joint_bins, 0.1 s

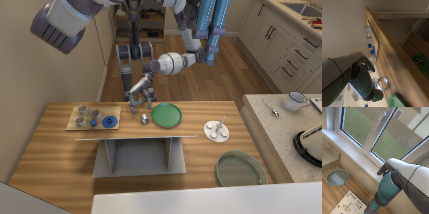R joints 100 14 -45 88 45 -113 47, 766 5 601, 0 0 -100, 100 0 0, 83, tips 21 -14 152, 22 125 154, 9 55 93. L joints 20 31 -57 129 -14 -48 -32, 477 -64 57, 86 7 -50, -7 100 1, 47, tips 21 -12 153, 21 -104 155, 9 -54 93. Torso joints 538. Base. Camera 1060 -165 761, -61 23 -76, 28 96 6

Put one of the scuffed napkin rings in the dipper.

128 128 128 128 128 128 128 179 128 128 128 128 128 128 128 128 128 128 128 128 127 129 129 128 98 128 125 128 128 128 128 128 128 128 128 128 128 128
